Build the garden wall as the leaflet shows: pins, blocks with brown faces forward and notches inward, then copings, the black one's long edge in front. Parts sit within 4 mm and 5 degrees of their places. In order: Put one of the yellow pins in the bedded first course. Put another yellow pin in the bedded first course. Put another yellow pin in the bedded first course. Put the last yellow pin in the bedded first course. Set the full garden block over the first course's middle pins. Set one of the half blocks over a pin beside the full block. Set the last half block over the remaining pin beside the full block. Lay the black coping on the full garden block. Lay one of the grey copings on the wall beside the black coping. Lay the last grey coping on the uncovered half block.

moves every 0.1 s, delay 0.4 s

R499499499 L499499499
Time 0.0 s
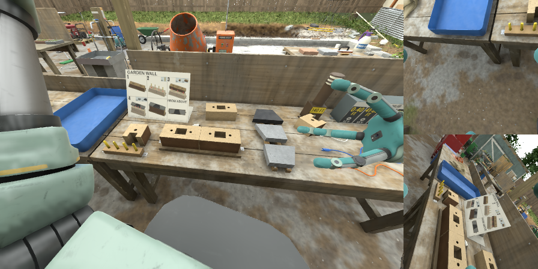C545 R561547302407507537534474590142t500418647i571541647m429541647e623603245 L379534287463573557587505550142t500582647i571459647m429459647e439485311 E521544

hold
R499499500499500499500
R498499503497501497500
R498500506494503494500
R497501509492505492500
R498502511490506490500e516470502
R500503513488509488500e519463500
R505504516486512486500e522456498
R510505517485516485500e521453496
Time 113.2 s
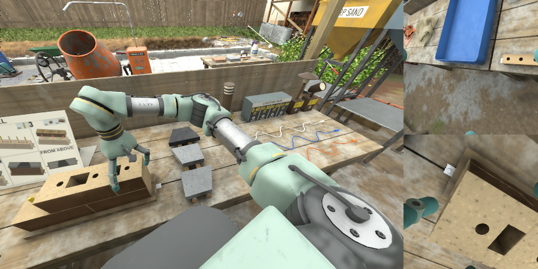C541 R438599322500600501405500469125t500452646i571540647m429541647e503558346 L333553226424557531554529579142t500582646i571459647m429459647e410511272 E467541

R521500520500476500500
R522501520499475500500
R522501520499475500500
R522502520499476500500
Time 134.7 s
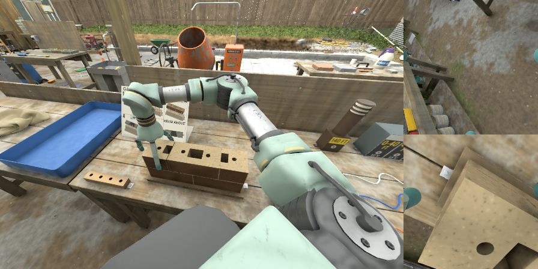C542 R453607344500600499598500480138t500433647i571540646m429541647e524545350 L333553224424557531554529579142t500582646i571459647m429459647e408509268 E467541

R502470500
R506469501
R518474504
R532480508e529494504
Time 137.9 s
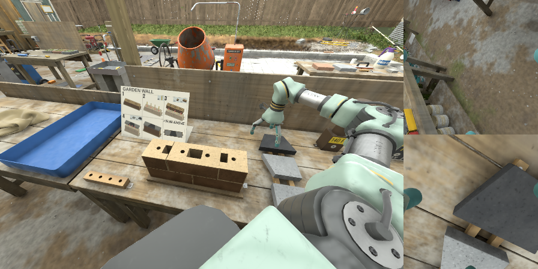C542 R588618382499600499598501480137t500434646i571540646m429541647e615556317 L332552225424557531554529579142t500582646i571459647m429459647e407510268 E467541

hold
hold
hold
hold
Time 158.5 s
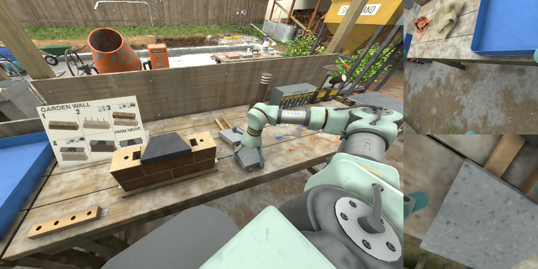C542 R556633359500600500595500531133t500441646i571541646m429541647e612557320 L332552225424557531554529579142t500582646i571459647m429459647e407510268 E467541

Rt500498500i492496500m507496500
Rt500501500i489494500m510494500
Ri490494500m509495499
Ri498498500m499501499
Ri502501500m497503500
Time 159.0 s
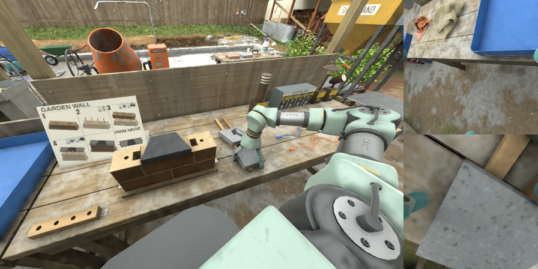C542 R556634359500600500595500531130t500440646i569540647m431540647e612557321 L332552225424557531554529579142t500582646i571459647m429459647e407510268 E467541

Rt500501500
Rt500502500
Rt500503500
Rt500503500
hold
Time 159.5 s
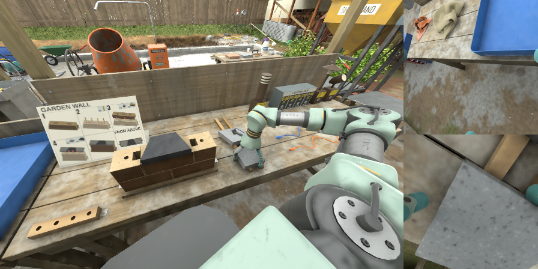C542 R556634359500600500595500531125t500442646i565537646m433539646e612557320 L332552225424557531554529579142t500582646i571459647m429459647e407510268 E467541

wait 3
Rt500492501i493497502m506496502
Rt500503501i479488503m521488504
Rt500497500i493497500m506496500
Rt500503499i501501499m498502499
Ri501503500
hold
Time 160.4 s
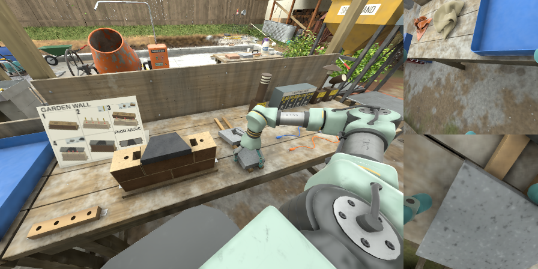C542 R556634359500600500595500531122t500441647i563536647m435537647e612557320 L332552225424557531554529579142t500582646i571459647m429459647e407510268 E467541

Rt500502500
Rt500502500
hold
hold
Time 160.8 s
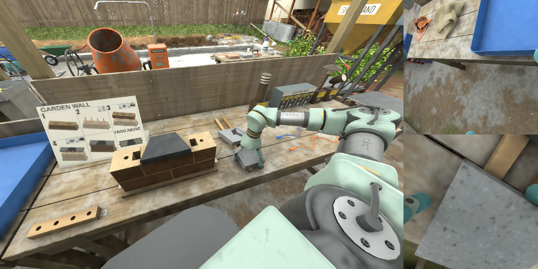C542 R556634359500600500595500531121t500444646i564537646m434538646e612557320 L332552225424557531554529579142t500582646i571459647m429459647e407510268 E467541

hold
hold
hold
Rt500500501i484491503m516490504
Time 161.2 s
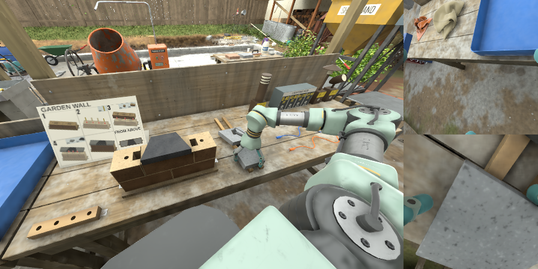C542 R556634359500600500595500531121t500446646i564537647m434538646e612557320 L332552225424557531554529579142t500582646i571459647m429459647e407510268 E467541

Rt500514500i466481502m534480503
Rt500526496i452472496m549472497
Rt500523496
Ri452478495
hold
Rm548478496
hold
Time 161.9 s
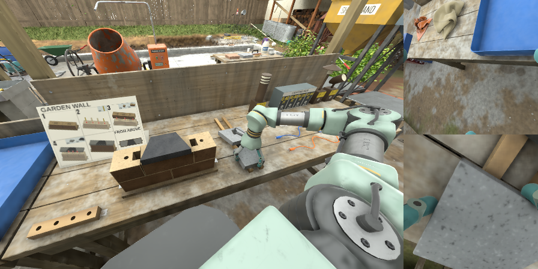C542 R556634359500600500595500530109t500452647i562531648m437532648e612557320 L332552225424557531554529579142t500582646i571459647m429459647e407510268 E467541

hold
R499497499
R500495499
R500491499i452479495m548479496
R499485499
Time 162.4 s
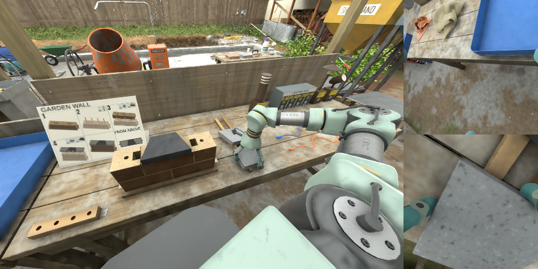C542 R556634359500600500595500531109t500452647i562531648m437532648e612557320 L332552225424557531554529579142t500582646i571459647m429459647e407510268 E467541

R497475498
R494465497
R490452496
R486445496i452480495m548480496
R480439495
R475438493e484482515
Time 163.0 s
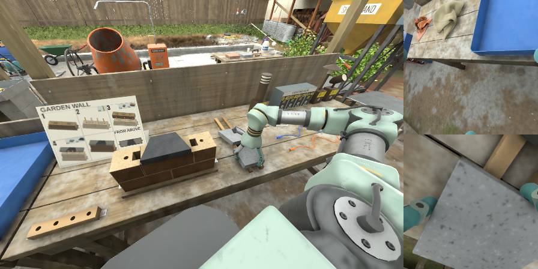C542 R556632358500600500595500531109t500452647i561531648m437531648e612557319 L332552224424557531554529579142t500582646i571459647m429459647e407510267 E467541

R469437491e479477521
R464439490i452481495m549481496e474473524
R458445489e468471527
R451453488e463471529
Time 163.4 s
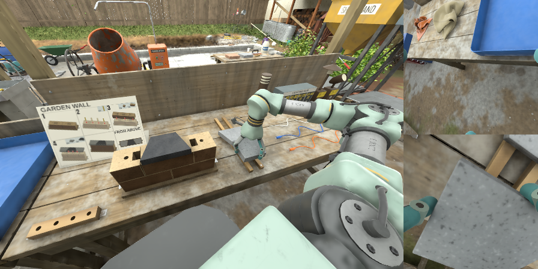C542 R551613357499600500595501530109t500452647i561531648m437531648e611553322 L332552224424557531554529579142t500582646i571459647m429459647e407510268 E467541

R445462486e455471531
R439469485e450472531
R436475483e444474530
R433478483e439478529
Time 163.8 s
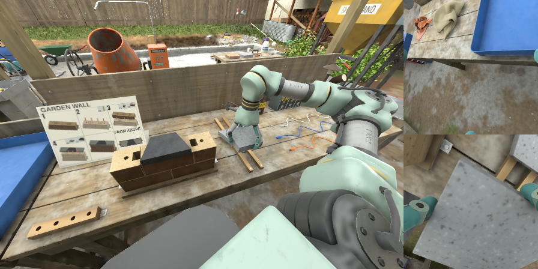C542 R538595355500600500595500531109t500452647i562531648m437532648e602544330 L332552224424557531554529579142t500582646i571459647m429459647e407510268 E467541

R432481483e436480526
R432483483e434481522
R432486483i451482495e431483518
R432489482e430489515
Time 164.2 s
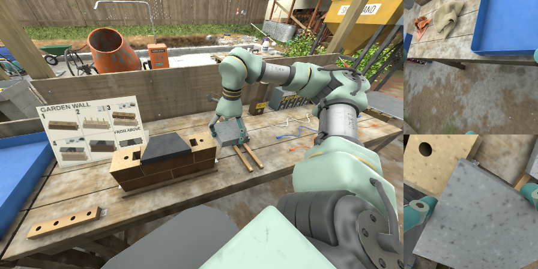C542 R518586350500600500595500531109t500452647i562531648m437532648e584536340 L332552224424557531554529579142t500582646i571459647m429459647e407510267 E467541

R431492482e428491511
R431494483e428492506
R431495483
R431495483
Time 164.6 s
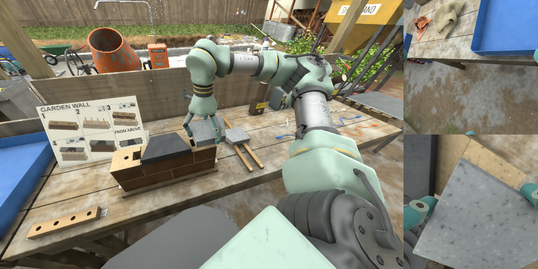C542 R498582346500600500595500530109t500452647i561531648m437532648e568531345 L333552224424557531554529579142t500582646i571459647m429459647e407509267 E467541

R431495482
R432496483t500519496i450482495m550482496
R432496483
R433496483
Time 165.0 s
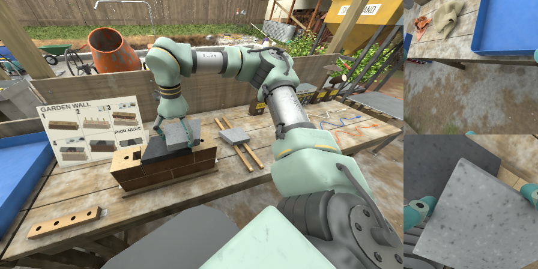C542 R472581340500600500595500530109t500452647i561531648m437532648e539528348 L333553224424557531554529579142t500582646i571459647m429459647e408509267 E467541

R436497484
R441499485
R451500487
R462501490
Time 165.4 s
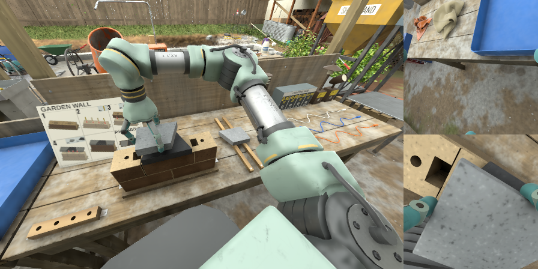C542 R452581335500600500595500530109t500452647i561531648m437532648e521527345 L333553224424557531554529579142t500582646i571459647m429459647e408509267 E467541

R475501493
R486501496
hold
hold
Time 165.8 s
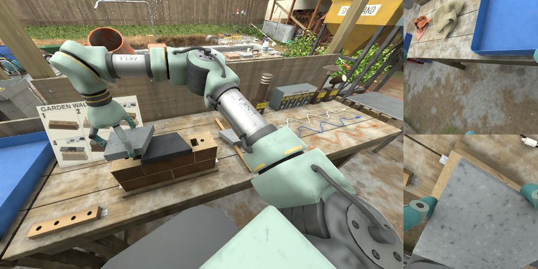C542 R431582331500600500595500531109t500452647i561531648m437532648e501527337 L333553224424557531554529579142t500582646i571459647m429459647e408509267 E467541

hold
hold
R502495499501500499500
hold
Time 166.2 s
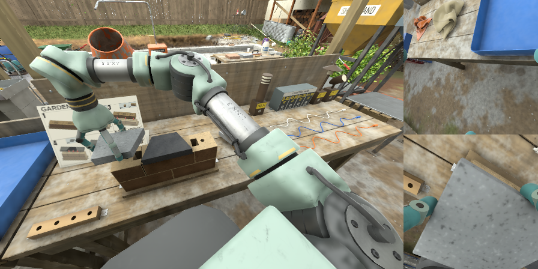C542 R423583329500600500595500531109t500452647i561531648m437532648e494529333 L333553224424557531554529579142t500582646i571459647m429459647e408509267 E467541

R503498499
R505502500501500499500t500518497i449482495m551482496
R508507500
R509512501501500499500
R509515501
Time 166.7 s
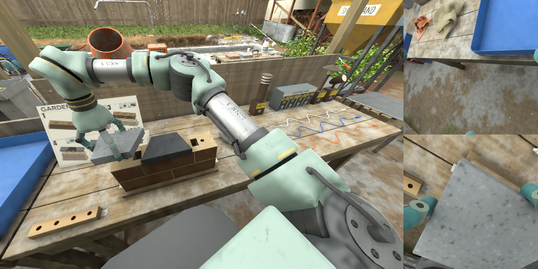C542 R423583329500600500595500531109t500452647i561531648m437532648e494529333 L333553224424557531554529579142t500582646i571459647m429459647e408509267 E467541

R508518501
R507517501
R505515500
R504512499
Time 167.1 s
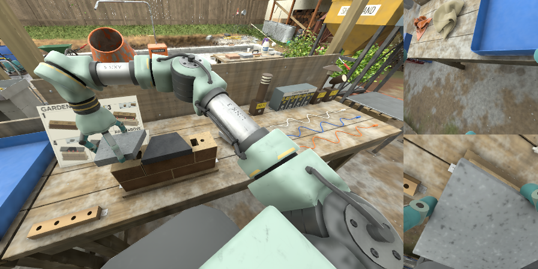C542 R425587329501600501595499531109t500452647i561531648m437532648e495531335 L333553224424557531554529579142t500582646i571459647m429459647e408509267 E467541

R503507499
R503503499
hold
R502498499t500517497i448482494m552483495
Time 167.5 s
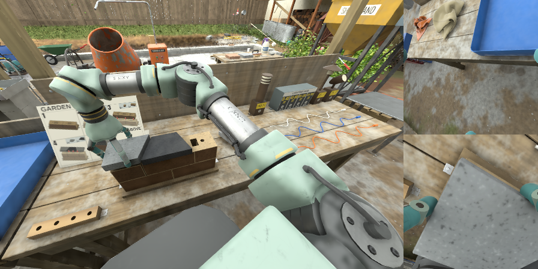C542 R426594330501600501595499531109t500452647i561531648m437532648e496535337 L333553224424557531554529579142t500582646i571459647m429459647e408509267 E467541

R502498499501500499500
hold
hold
Rt500490500i500500502m500500502
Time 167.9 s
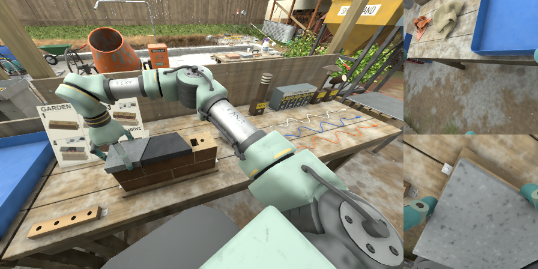C542 R427597330501600501595499531109t500452647i561531648m437532648e497537337 L333553224424557531554529579142t500582646i571459647m429459647e408509267 E467541

Rt500485500i496498503m504497503
Rt500484499i493496504m507495504
Rt500495500i493497504m507496504
Rt500505501i494498504m507498504
Rt500508501i496502503m504501503
hold
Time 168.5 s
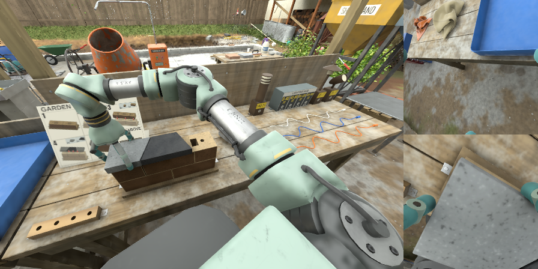C542 R427596330501600501595499531116t500445647i563531649m436532649e496536337 L333553224424557531554529579142t500582646i571459647m429459647e408509268 E467541

hold
hold
hold
R502498500
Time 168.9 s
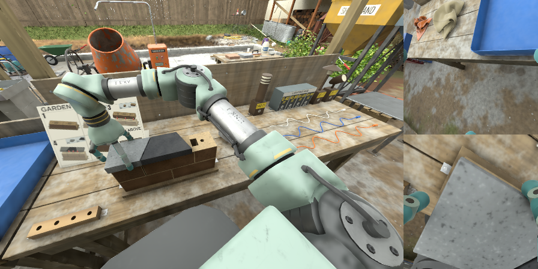C542 R426596330502600502595498531120t500444648i566533651m434533651e496536337 L333553224424557531554529579142t500582646i571459647m429459647e408509268 E467541

R502494500
R502487500
R502479500
R503473500500501500500
R506471501500503500500t500501500i508503496m493505496e503489498
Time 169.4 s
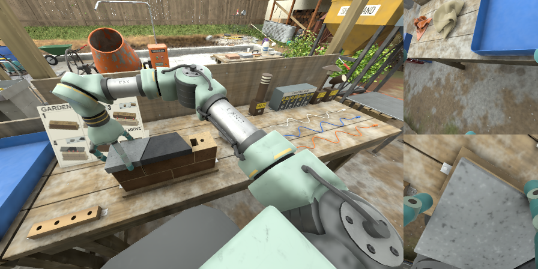C542 R426596330502600502595498531120t500445648i566534651m433534651e496535337 L333553224424557531554529579142t500582646i571459647m429459647e408509268 E467541

R512475505500507500500i509502496m493504496e509493503
R518484509500512501500t500498500i508504496m493505496e516496508
R526492513500517501500t500495500i504505497m496504497
R532497516500520501500t500494499i502505498m498504498
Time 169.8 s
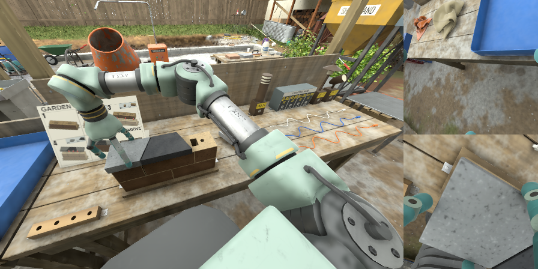C542 R427590330502600502595498530116t500445648i563533652m436533652e496532336 L333553224424557531554529579142t500582646i571459647m429459647e408509268 E467541

R536498518500523501500m499503499
R537499519500524500500t500497499i500502499
R537500519500525500500
R536500518500524500500
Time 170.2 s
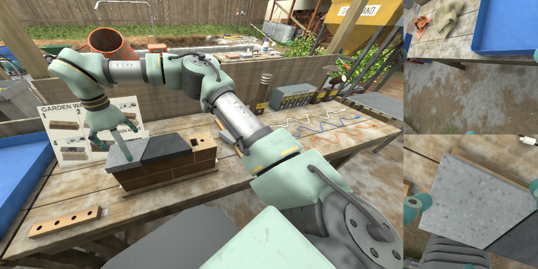C542 R431584333501600502598499519128t500444648i570537648m430538648e501530338 L333553224424557531554529579142t500582646i571459647m429459647e408509268 E467541

R536500518500524500500t500501500
R536500518500524500500
R537500519500525500500
R537500519500525501500
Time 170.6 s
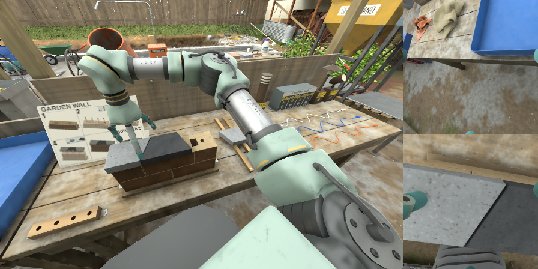C542 R444584340501600501599499488134t500439647i571541647m428541647e515531345 L333553224424557531554529579142t500582646i571459647m429459647e408509268 E467541

R537500519500525501500
R536500518500524500500
R536500518500524500500
R536499518500524500500
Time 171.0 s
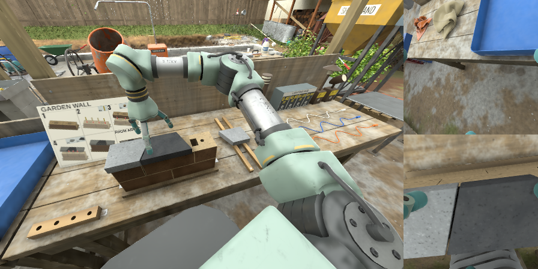C542 R456585346501600501592500460134t500440647i571541647m428541647e528532348 L333553224424557531554529579142t500582646i571459647m429459647e408509268 E467541

R536499519500525500500
R536499519500525500500e530509502
R536500518500524500500
R536500518500524500500
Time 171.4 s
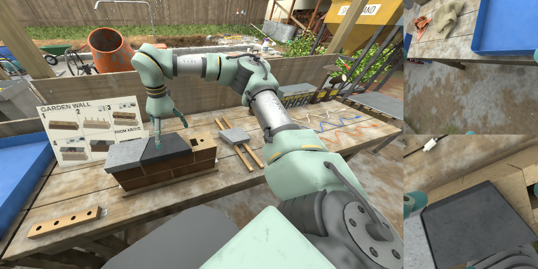C542 R467585352500600501579500439134t500440647i571541647m428541647e536533350 L333552224424557531554529579142t500582646i571459647m429459647e408509268 E467541

R536500518500524500500
R536499518500525500500
R536500518500524500500
R536500518500524500500
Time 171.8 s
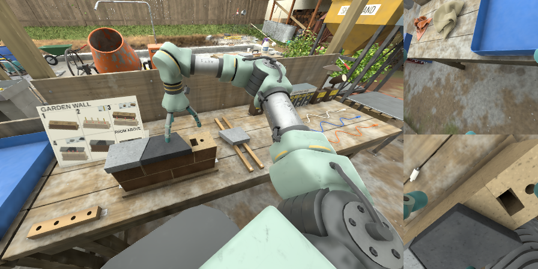C542 R479585359500600501558500419134t500440647i571541647m428541647e548536350 L333552224424557531554529579142t500582646i571459647m429459647e408509268 E467541

R535502518500524500500
R535504519501525500500
R535508518500525500500
R536513518500525500500
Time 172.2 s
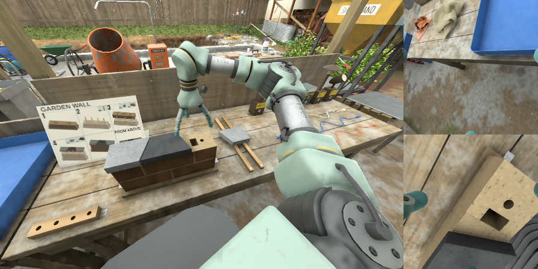C542 R492585366500600500529500404134t500440647i571541647m428541647e561538349 L333552224424557531554529579142t500582646i571459647m429459647e408509268 E467541

R536517518500524500500
R535520518500524500500
R535521518500524500500
R535522518500525500500
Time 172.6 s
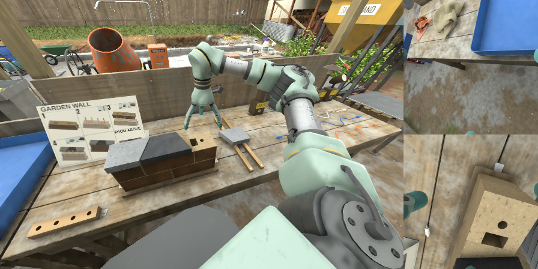C542 R504588372500600500501500400134t500440647i571541647m428541647e570541347 L333552224424557531554529579142t500582646i571459647m429459647e408509268 E467541

R535521518501525500500
R535521518501524500500
R535521518500524500500
R536521518500524500500
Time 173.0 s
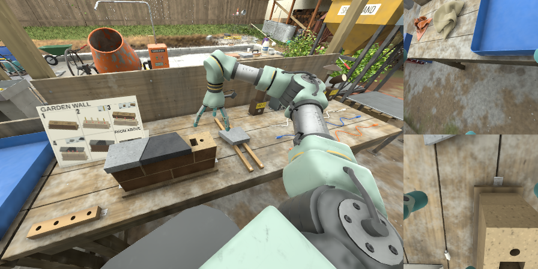C542 R516595379500600500472500404134t500440647i571541647m428541647e578546345 L332552224424557531554529579142t500582646i571459647m429459647e407509268 E467541

R535521518500524500500
R535522518500524499500
R535522518500525500500
R535521518501525500500
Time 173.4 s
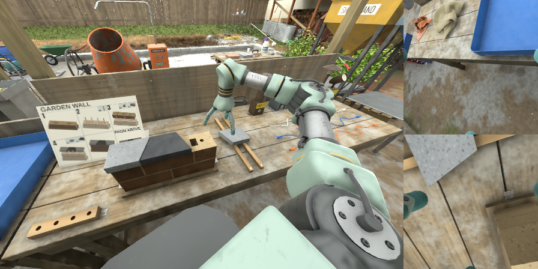C542 R526601385500600500449500414134t500440647i571541647m428541647e583550343 L332552224424557531554529579142t500582646i571459647m429459647e407509268 E467541

R535521517501525500500
R534521517501524500500
R532519516500522500500
R528517514500519500500
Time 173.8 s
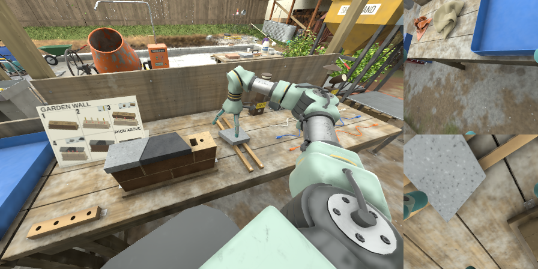C542 R540610392500600500424500435134t500440647i571541647m428541647e589555340 L332552224424557531554529579142t500582646i571459647m429459647e407509268 E467541

R521512510500515499500
R514508506500510499500
R507503503501506500500
hold
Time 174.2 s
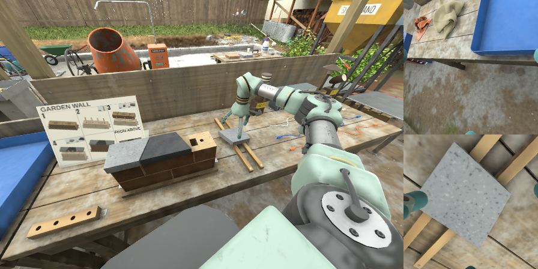C542 R550617397500600500410500455134t500440647i571541647m428541647e590558339 L332552224424557531554529579142t500582646i571459647m429459647e407509268 E467541

hold
hold
R499501498
R499506498500499500500
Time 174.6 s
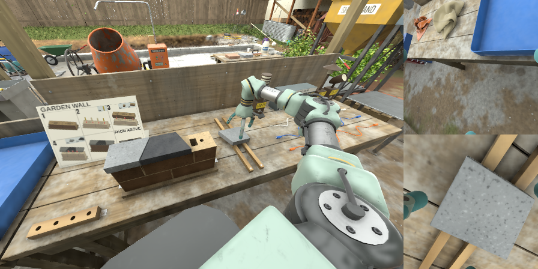C542 R556621401500600500405500469134t500440647i571541647m428541647e590559339 L332552224424557531554529579142t500582646i571459647m429459647e407509268 E467541

R499515497
R498522497
R499526497
R499525498500500499500
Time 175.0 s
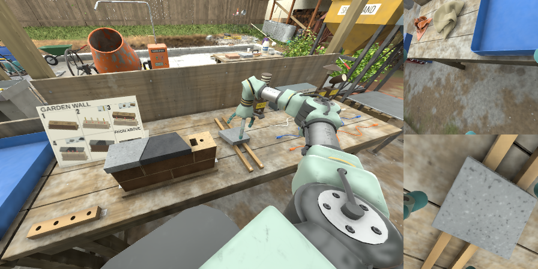C542 R556622401500600500405500469134t500440647i571541647m428541647e591560339 L332552224424557531554529579142t500582646i571459647m429459647e407509268 E467541

R500519499
R499512499
R500505498500500500500
R500501498
